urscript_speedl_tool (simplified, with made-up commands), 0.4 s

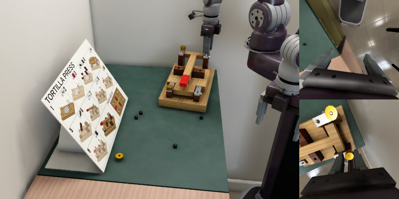R 251 601 1297, 0 100 0, 42 0 91, 32. L 343 545 677, 0 100 0, 73 0 -68, 94. Base. Camera 1602, 0 56 83, 100 1 0

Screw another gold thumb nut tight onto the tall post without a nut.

right: speedl(in_tool([0.001, 0.000, -0.001, 0.00, 0.00, -2.05]), a=5)
right: rq_move(167)
left: speedl(in_tool([0.000, 0.000, 0.000, 0.00, 0.00, 0.00]), a=5)
left: rq_move(0)
set_base([0.000, 0.000, 0.000])
